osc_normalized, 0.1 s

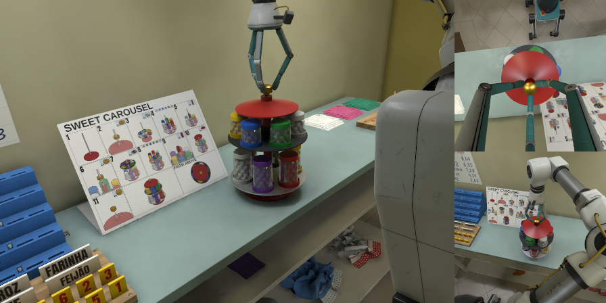R 541 -224 308, 0 0 -100, 59 81 0, 26, tips 0 -20 199, 16 9 199, -18 10 199. Base. Camera -68 427 527, 70 -58 -41, -66 -75 -6

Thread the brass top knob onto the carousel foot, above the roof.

[0.000, 0.000, 0.000, -0.001, -0.001, 0.278, 0.85, 0.000, -0.031, 0.006, 0.051, 0.019, 0.013, -0.044, 0.025, 0.013, 0.000, 0.000, 0.000]
